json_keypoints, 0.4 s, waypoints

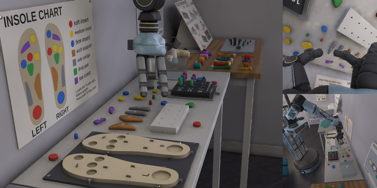R 826 -7 870, -2 10 -99, -73 67 8, 30, tips 0 -32 158, 30 123 158, 0 21 160, -30 125 157. Base. Camera 154 814 1210, 61 -72 -32, -77 -64 -3
{"arm": {"points": [828.5, -18.6, 989.0, 844.6, -23.4, 867.6, 808.0, 10.2, 871.6], "thumb": [0.0, -32.4, 157.6], "index": [30.3, 123.4, 158.3], "middle": [0.0, 20.8, 160.2], "ring": [-30.3, 124.7, 156.7]}, "base": [0.0, 0.0, 0.000]}

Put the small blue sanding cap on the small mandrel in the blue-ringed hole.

{"arm": {"points": [831.2, 61.6, 983.6, 844.9, 61.0, 862.7, 817.4, 90.4, 866.2], "thumb": [0.0, -23.7, 157.3], "index": [30.3, 125.0, 156.7], "middle": [0.0, 18.8, 159.7], "ring": [-30.3, 124.8, 156.7]}}
